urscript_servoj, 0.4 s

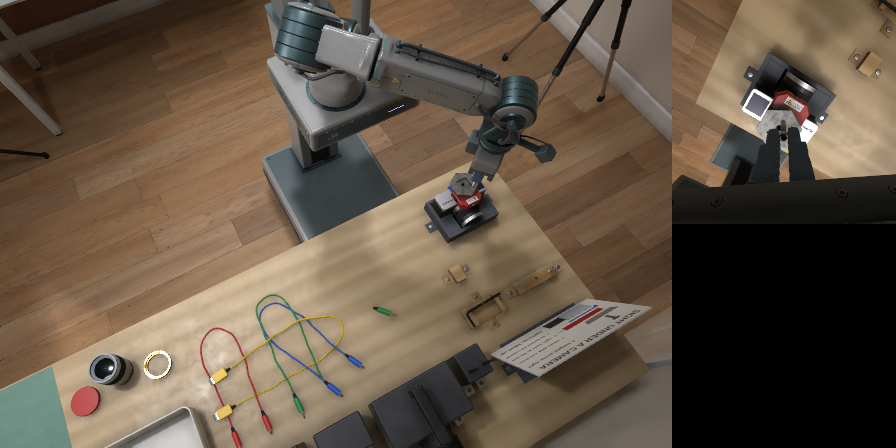R joints 43 44 84 100 -45 78 -167, 530 94 1029, 1 2 -100, 60 -80 -1, 8. Torso joints 476. Base. Camera 820 -374 1841, -37 17 -91, 46 89 -2
servoj([0.7560, 0.7760, 1.4662, 1.7453, -0.7859, 1.3562, -2.9218])
rq_move(237)
set_torso([0.476])
set_base([0.000, 0.000, 0.0000])

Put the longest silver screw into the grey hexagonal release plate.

servoj([0.8124, 0.8113, 1.5362, 1.8186, -0.8212, 1.3582, -2.8963])
rq_move(254)
set_base([0.000, 0.000, -0.0001])
